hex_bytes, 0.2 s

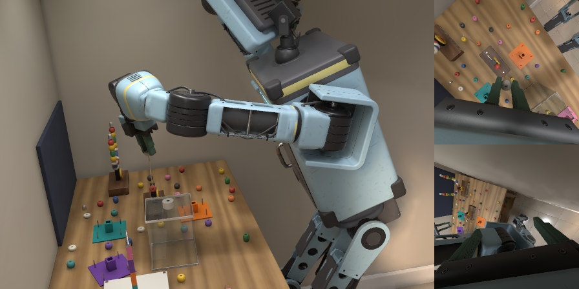R 196 282 1688, -35 94 -3, 71 28 64, 110. L -240 525 1300, 17 97 19, 74 1 -67, 22. Base. Camera 765, -2 37 93, 100 6 0

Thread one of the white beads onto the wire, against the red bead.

8008008008008008000007E27FD87B800800800FFF800800800
